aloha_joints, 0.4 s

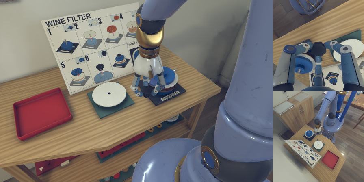R joints 23 5 9 131 -2 44 -38, 369 -80 107, 0 -1 -100, 91 42 0, 35, tips 0 -25 146, 22 13 146, -22 13 146. Torso joints 453. Base. Camera 64 228 526, 54 -46 -70, -65 -76 0
[0.403, 0.092, 0.161, 2.279, -0.028, 0.766, -0.661, 0.24, 0.000, -0.025, 0.146, 0.022, 0.013, 0.146, -0.022, 0.013, 0.146, 0.453, 0.000, 0.000, 0.000]

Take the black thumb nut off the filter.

[0.372, 0.234, 0.156, 2.354, -0.063, 0.556, -0.587, 0.14, 0.000, -0.010, 0.140, 0.004, 0.001, 0.136, -0.003, 0.001, 0.136, 0.453, 0.000, 0.000, 0.000]
